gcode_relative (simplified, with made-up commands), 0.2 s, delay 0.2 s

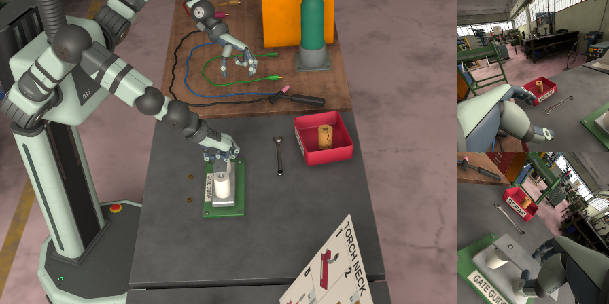R 591 -114 104, -4 5 -100, 90 43 -1, 17, tips 14 18 91, 14 58 92, 5 38 52, -8 36 47. L 524 154 188, 22 -60 -77, -93 -36 1, 60, tips 13 -3 104, 20 -75 106, 5 -76 106, -9 -34 55. Base. Camera 1237 -1260 1247, -36 67 -65, 91 41 -8

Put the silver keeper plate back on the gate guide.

T1 G91 G1 X-0.8 Y0.2 Z-3.1 A0.0 B0.0 C0.0 S1.8
T2 G91 G1 X0.0 Y0.0 Z0.0 A0.0 B0.0 C0.0 S59.9
